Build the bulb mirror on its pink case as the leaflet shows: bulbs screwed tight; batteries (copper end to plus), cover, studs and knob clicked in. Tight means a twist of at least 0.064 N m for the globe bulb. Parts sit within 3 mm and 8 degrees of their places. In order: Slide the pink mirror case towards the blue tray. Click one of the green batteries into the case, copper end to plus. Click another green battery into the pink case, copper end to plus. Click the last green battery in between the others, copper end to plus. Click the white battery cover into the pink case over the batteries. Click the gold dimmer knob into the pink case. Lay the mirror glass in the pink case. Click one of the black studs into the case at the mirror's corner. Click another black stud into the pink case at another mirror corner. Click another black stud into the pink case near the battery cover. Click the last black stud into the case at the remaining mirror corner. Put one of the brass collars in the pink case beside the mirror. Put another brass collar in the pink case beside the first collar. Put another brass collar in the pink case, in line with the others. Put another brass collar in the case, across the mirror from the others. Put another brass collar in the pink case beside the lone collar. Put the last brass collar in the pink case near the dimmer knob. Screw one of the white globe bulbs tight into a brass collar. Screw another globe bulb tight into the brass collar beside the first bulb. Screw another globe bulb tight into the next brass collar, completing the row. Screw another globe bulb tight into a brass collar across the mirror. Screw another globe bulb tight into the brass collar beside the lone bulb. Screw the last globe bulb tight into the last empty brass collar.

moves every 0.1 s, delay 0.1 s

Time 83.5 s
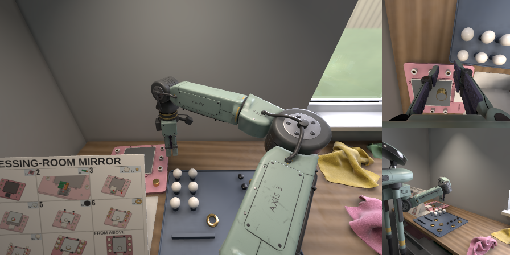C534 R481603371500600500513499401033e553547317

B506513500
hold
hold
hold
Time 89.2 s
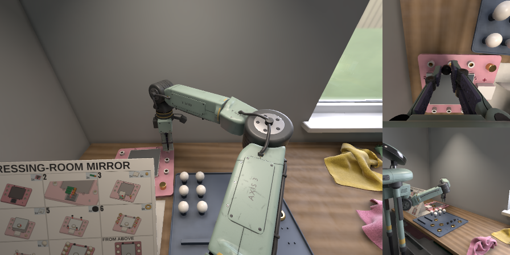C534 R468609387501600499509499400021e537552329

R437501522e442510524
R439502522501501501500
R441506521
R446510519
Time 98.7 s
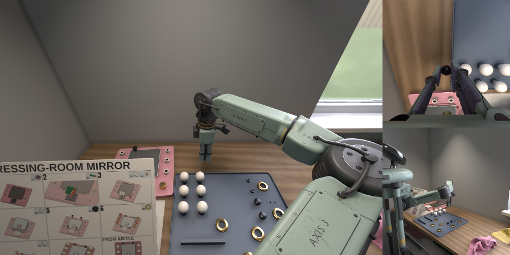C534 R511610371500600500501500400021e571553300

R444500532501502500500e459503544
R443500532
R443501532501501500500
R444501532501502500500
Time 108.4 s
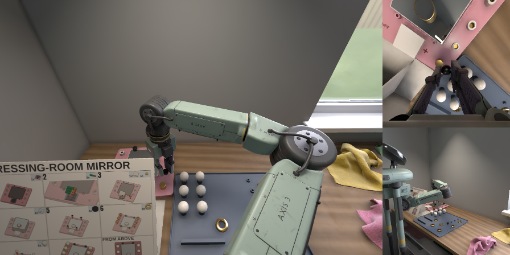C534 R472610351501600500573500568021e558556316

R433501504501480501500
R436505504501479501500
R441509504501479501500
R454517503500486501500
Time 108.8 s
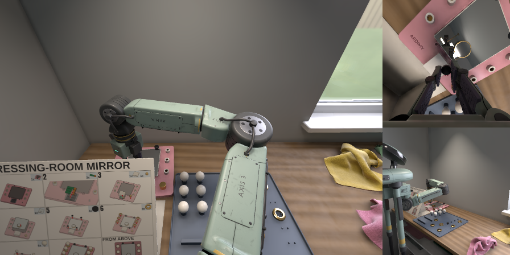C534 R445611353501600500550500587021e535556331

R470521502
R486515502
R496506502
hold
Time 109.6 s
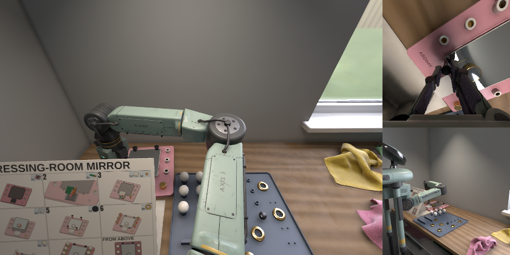C534 R434619354500600500543500590021e522561336

R500515500
R500511500
R500509500
R501509500
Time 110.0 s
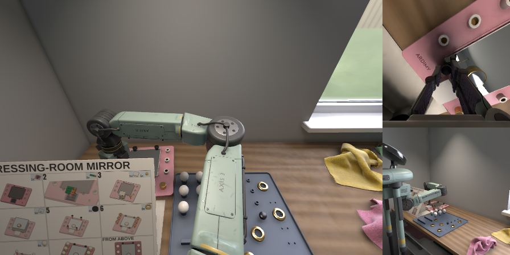C534 R433623354500600500543500590021e522563337

R501509500
R501510500
R501511500
hold
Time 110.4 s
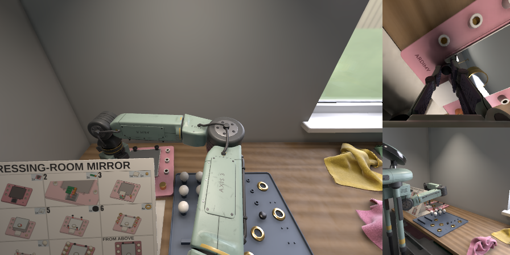C534 R433624354499600500543500590021e522564337

hold
R501504501
R501499500
R501498500
hold
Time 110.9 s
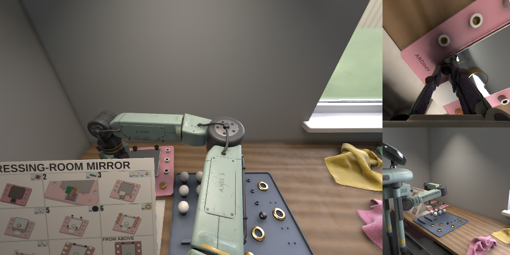C534 R433624353500600500543501590021e523563337

hold
R500500500500500500500
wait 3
R500500500500500500510
R500500500500500500509
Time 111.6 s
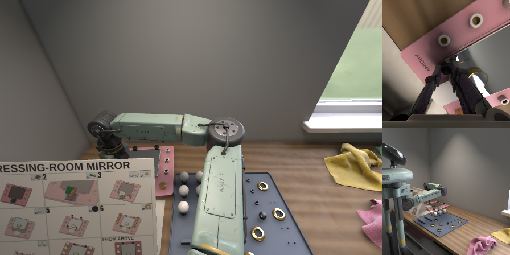C534 R433624353499600500543501590021e523563337

hold
hold
hold
hold
R503485500
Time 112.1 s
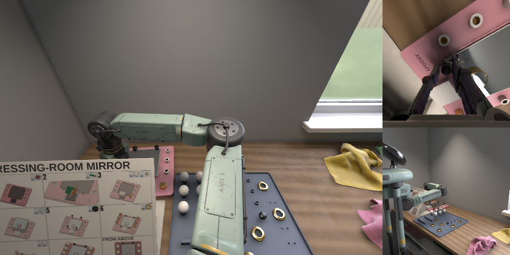C534 R433624353499600500543501590030e523563337

R509471500500499499500
R526466500
R543471499500498500503
R557481498500498500500
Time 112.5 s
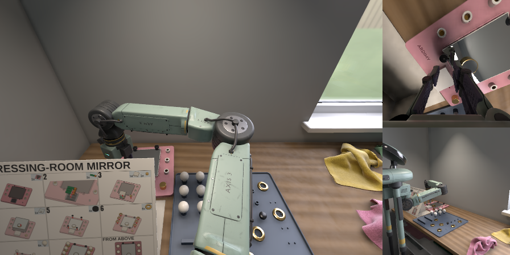C534 R443612353500600500541500591030e531557333

R563490497500498500500
R566497497499498500500
R564500497499498500500
R565501495499498499500e548511465
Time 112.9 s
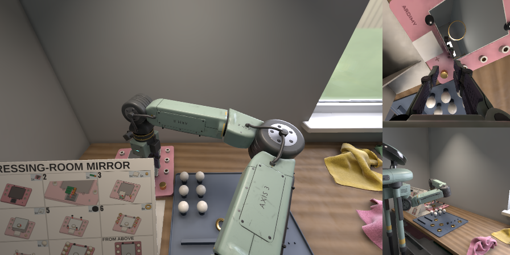C534 R466609352499600500539500592033e549557324

R564500493500498499500
R564500490
R565501487500499499500
R562501484499498499500e536498446
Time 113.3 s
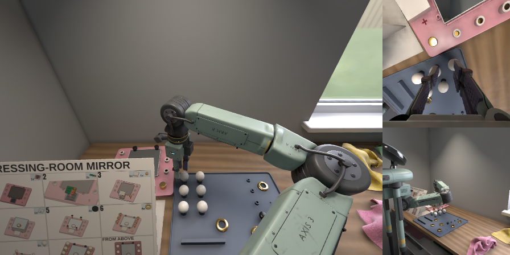C534 R496609348499600501537499593033e573563302

R562500482499498499500e532493441
R560500479499498499500e528500441
R559500476e524506440
R559500473499498500500e518496434
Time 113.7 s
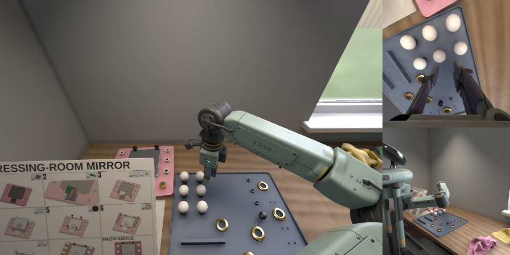C534 R522609340500600500534500594033e585563277

R557500471e513496433
R557502470500498499500
R556504471e503505440
R550509473499499499500e498497446
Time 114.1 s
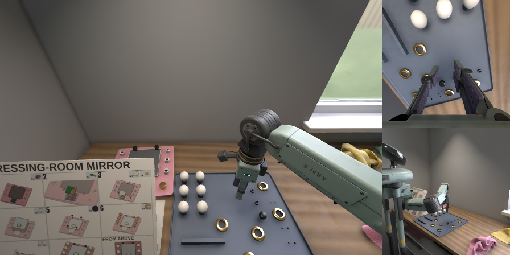C534 R543610329500600501531500595033e589563256

R543515476499499499500e497503455
R531522484e499513470
R519525491e500515483
R508517496
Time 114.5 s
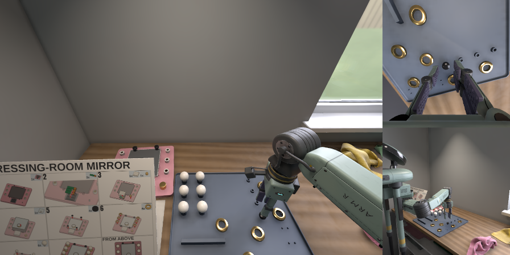C534 R559617320500600500530500595033e589566236

hold
R500500500500500500500
hold
hold
hold
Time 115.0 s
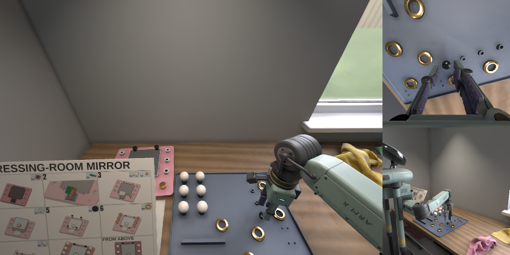C534 R560620320500600500530500595033e589568234

R500510501
R500519501
R500519500
R500512500500500500477
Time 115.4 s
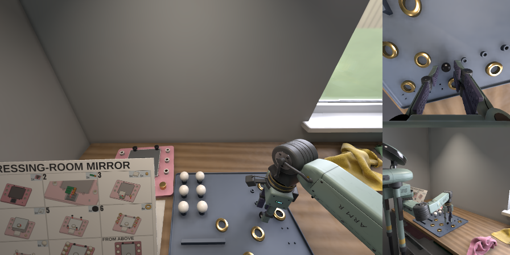C534 R560626320500600500530500595033e589571235

R500505500
hold
hold
hold
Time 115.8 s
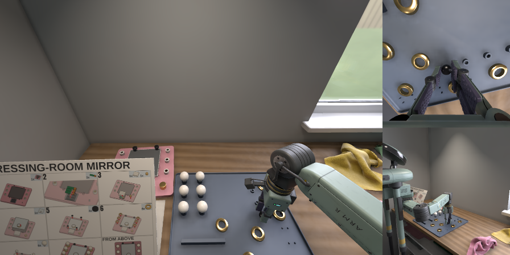C534 R560627320500600500530500595022e589572235

hold
hold
hold
R499488500
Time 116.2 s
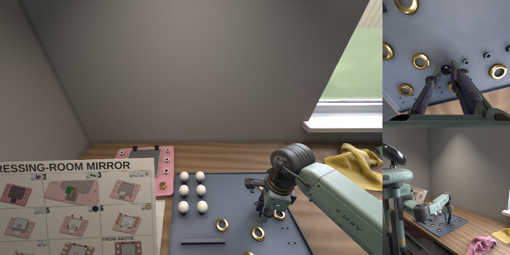C534 R560627320500600500530500595021e589572235

R495474502500499500500
R482464507500498500500
R466464512500498500500
R453474517500498500500
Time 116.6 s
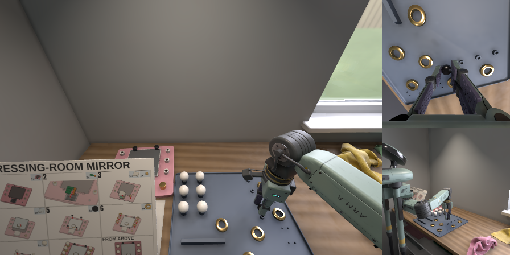C534 R555616322500600500529500596021e589567237

R444485521500497500500
R440494522
R438498523500498501500
R439500522500498501500
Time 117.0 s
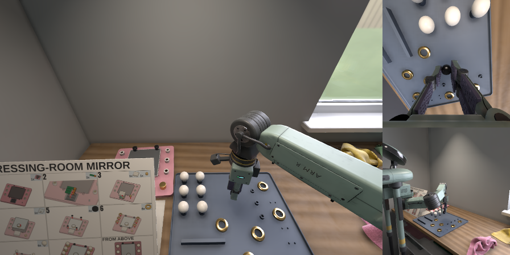C534 R529610331501600500525500597021e587556263

R440500522500498501500
R440501522501498501500
R440501522501498501500
R439500523501498501500
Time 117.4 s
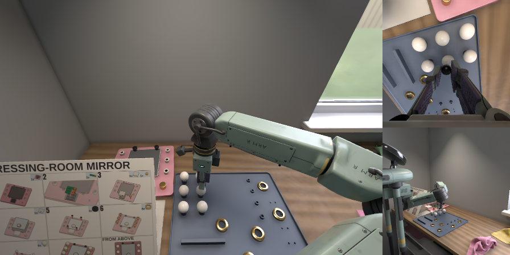C534 R507610339501600500523500597021e580552282

R440500523500498501500e464501558
R439501523501498501500e460510559
R439503523501498501500e456509554
R443506521501498500500e455503545
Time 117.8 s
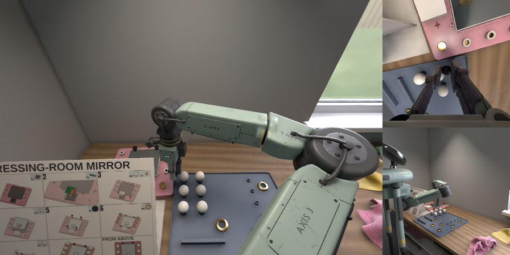C534 R482610348500600499520500598021e565551307

R448510519501498500500
R461516515
R475520510
R488514505
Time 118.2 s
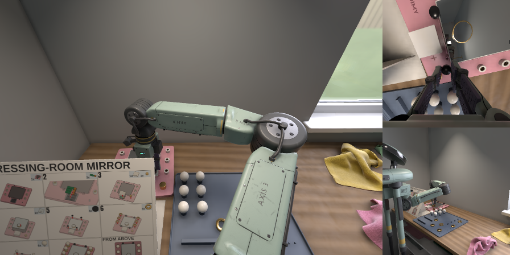C534 R462615355501600500518500598021e548552323

hold
hold
hold
hold
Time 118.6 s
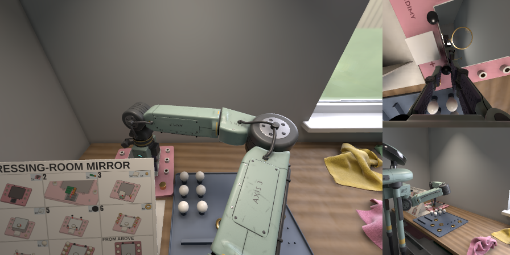C534 R460617356500600500518500598021e545554325

hold
R500507500
R500514500
R500516500
R500512500
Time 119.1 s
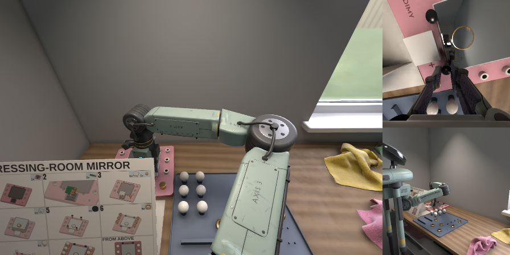C534 R460621356500600500518500598021e545556326

R500509500
R501508500
R500508500
R500510500
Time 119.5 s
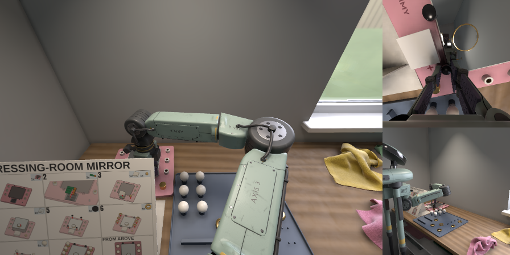C534 R460624356500600500518499598021e545557326

R500511500
hold
R501510500499500500500
hold
R501509500
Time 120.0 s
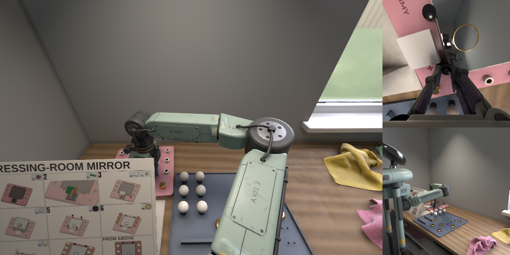C534 R460624356500600501518499598021e545557326

R501504500
R501499500
R501498500
hold
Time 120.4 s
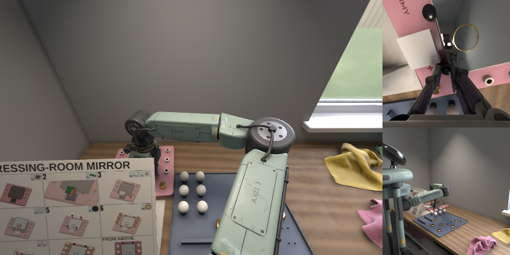C534 R460624356500600500518500598021e546557326

hold
R500500500500500500500
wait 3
R500500500500500500510
R500500500500500500509
hold
